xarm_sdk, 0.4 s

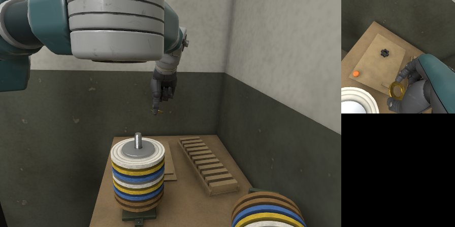R 419 -151 298, -16 -11 -98, 44 88 -17, 19, tips 15 23 124, 15 70 125, 6 45 63, -10 43 56, -22 42 51. Base. Camera 135 -718 527, 48 80 -36, 86 -50 4
arm.set_servo_cartesian([418.7, -151.5, 298.1, -170.2, -5.6, 152.5])
arm.set_gripper_position(172)
arm.move_thumb(15.0, 23.1, 123.8)
arm.move_index(15.3, 70.4, 125.1)
arm.move_middle(6.2, 44.8, 62.7)
arm.move_ring(-10.3, 43.1, 55.8)
arm.move_little(-21.9, 41.8, 51.2)
base.move(0.0, 0.0, 0.0)

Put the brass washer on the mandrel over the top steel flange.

arm.set_servo_cartesian([360.8, -183.2, 310.9, -177.8, -4.1, 195.0])
arm.set_gripper_position(40)
arm.move_thumb(15.7, 33.6, 121.9)
arm.move_index(16.3, 60.7, 122.6)
arm.move_middle(6.2, 44.8, 62.6)
arm.move_ring(-10.1, 42.5, 55.9)
arm.move_little(-21.3, 41.3, 51.6)
